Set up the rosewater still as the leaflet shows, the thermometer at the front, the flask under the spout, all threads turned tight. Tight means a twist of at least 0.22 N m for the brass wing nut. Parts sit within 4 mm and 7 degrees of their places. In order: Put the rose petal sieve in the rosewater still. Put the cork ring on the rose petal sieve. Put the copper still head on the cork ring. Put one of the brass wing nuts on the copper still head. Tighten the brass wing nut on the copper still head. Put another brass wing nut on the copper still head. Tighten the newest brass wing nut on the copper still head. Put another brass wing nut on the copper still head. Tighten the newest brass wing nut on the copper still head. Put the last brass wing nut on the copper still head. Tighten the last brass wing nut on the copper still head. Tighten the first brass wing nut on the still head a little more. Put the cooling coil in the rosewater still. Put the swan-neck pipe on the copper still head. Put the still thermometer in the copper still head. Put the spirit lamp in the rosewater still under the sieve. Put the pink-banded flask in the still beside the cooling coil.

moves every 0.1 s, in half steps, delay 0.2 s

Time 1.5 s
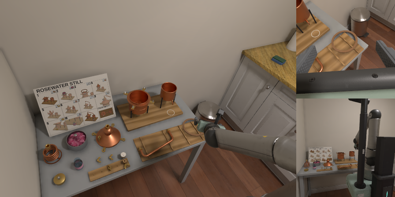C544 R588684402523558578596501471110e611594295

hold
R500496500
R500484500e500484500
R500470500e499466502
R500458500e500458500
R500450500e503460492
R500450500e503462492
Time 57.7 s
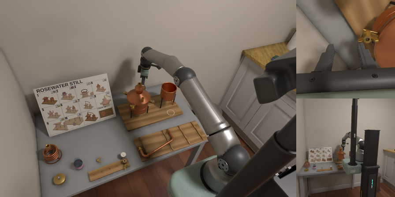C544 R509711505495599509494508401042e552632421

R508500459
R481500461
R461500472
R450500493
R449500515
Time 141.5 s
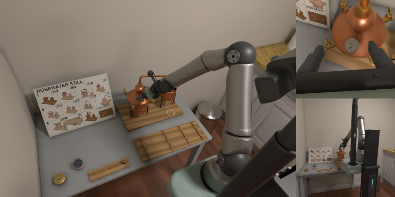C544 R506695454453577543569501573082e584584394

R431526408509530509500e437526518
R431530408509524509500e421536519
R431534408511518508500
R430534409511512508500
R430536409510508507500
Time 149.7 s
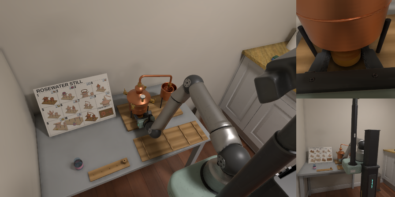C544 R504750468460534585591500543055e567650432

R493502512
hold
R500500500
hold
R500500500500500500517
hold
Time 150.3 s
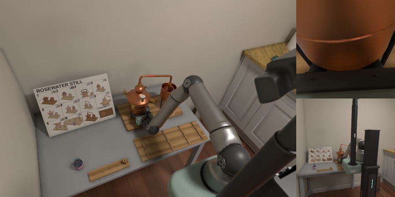C544 R501750473460534585590500543055e567650432

hold
hold
R502500497
R509500481e498494499
R517498463e498496499
R520496455e498494499
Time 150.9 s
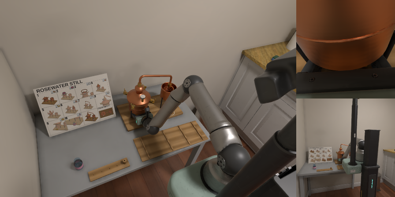C544 R501750472460534585590500543072e567650432

R523496455
R521496454
R517494453
R497486446496490492500
R474474434490478483500
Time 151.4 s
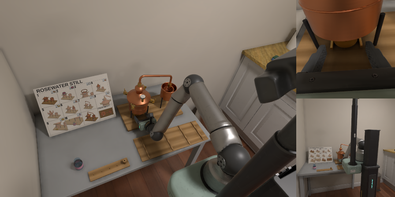C544 R507749460460534585590500543072e567649432

R449468421487468478500e470424473
R431468412486460475500e460418463
R418470408486458475500
R416472409485458477500
R413474409487456481500
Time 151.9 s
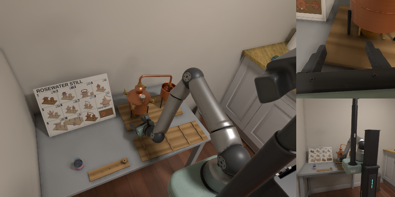C544 R497742441448548571577491563072e561634426

R413474409489456482500
R413476409490456483500e461452452
R413478409489454485500e463458453
R413480409489454487500e465472460
R413482409490454490500e466484465
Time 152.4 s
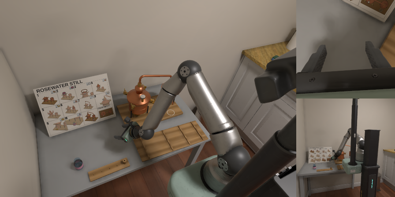C544 R473735415436566540542487590072e550618414

R412486411490452493500e464498471
R412490411489450495500
R410500412491450496500
R414510417491452499500
R432522438492462501500
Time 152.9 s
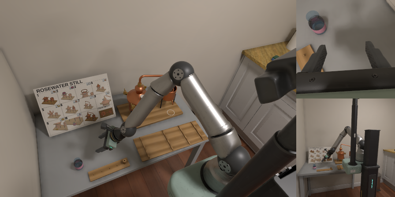C544 R449731390433574502497494600072e540615404

R454526464494476501500
R477518483497490500500
hold
R500502500499500502500
hold
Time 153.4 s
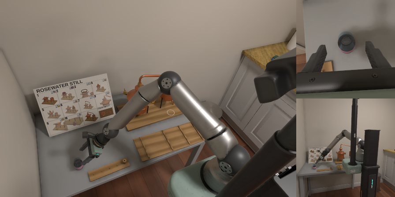C544 R432735375436574478467500595072e531627404

hold
R488524499
R480548497
R476556495
R479550495
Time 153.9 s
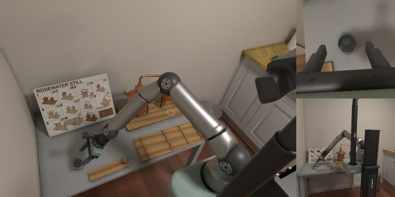C544 R431739374436574477467500594072e529633405

R480544493
R482538494
R488522496
hold
hold
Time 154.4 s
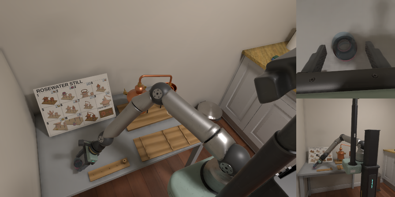C544 R425751373436574478467500594072e524643404

hold
R500500500500500500460
R500500500500500500460
R500500500500500500460
R502500501500500500460
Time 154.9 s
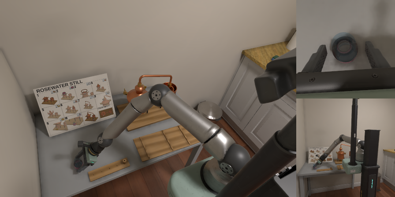C544 R425752373436573478467500594055e523644403

R500496500500500500490
R500478500500500500490
R504460501500502500490
R525450516500510500500
R551452532500520500500
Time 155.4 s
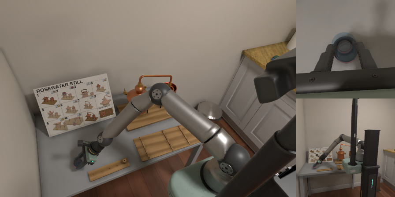C544 R425748373436573478467500595042e524642403

R576462548500528500500e552438523
R594476561500532500500e562446530
R603484566500532500500e568458535
R605490567500530500500e572468538
R605494567500530500500
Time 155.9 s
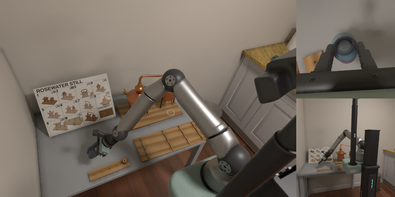C544 R444738385432573494490500600042e536626408

R605496567500530500500
R605496567500530500500
R605498567500530500500
R606500568498528499500e577482519
R606500568500528500500e577486517
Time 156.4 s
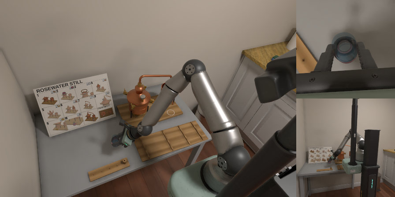C544 R474736404433573514520500598042e557620418

R605502567500530500500
R606502568500530500500
R606504568501528498500
R605504569501528498500
R605506569500530500500e579496501
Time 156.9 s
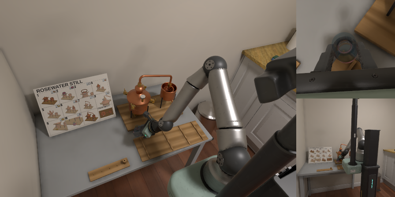C544 R504737423440573531546500589042e581617424

R605506569500530500500e577496497
R604508571500528500500e576498494
R604508571500528500500
R603510573500532500500
R602512574500532500500
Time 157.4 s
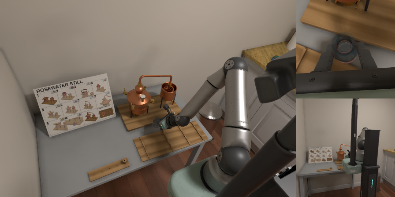C544 R534739442451573547569500572042e603616424

R599516578500532500500e551506491
R594516578500532500500e535508493
R568518570500528500500e519514501
R541518555501520498500e505516506
R518512530501510498500
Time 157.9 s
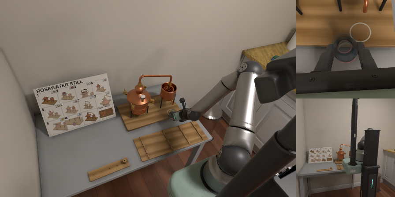C544 R561743463467573559588501548042e619618421

hold
hold
hold
R491506516
R482512531
R481510536
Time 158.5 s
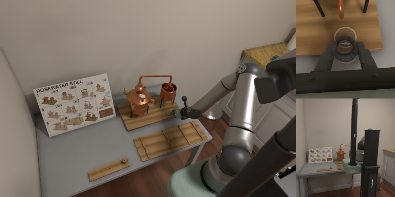C544 R564745469471573561591500543042e620621422

R484504533
R490502525
R494506515
R497504508
hold
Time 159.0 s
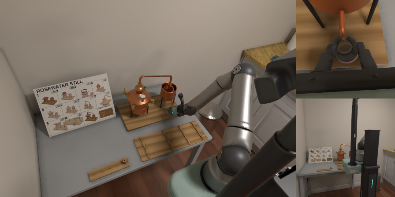C544 R560747477471573561590500543042e616624425

hold
hold
R500502500498500499538
hold
hold
hold
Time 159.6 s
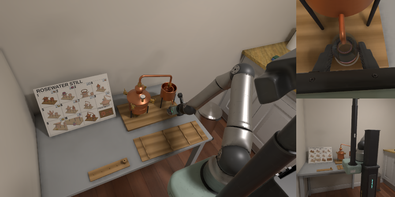C544 R560747478471574561590500543062e615624425

R503494492
R511486478
R518476466
R520466460
R519454457
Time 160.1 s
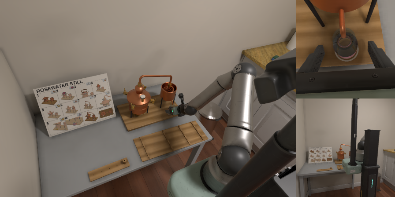C544 R561745475472574561591500542080e616622424

R521442454e513438458
R523436452e511432451
R521434454e511432444
R519442460e509438444
R516452465e505450452
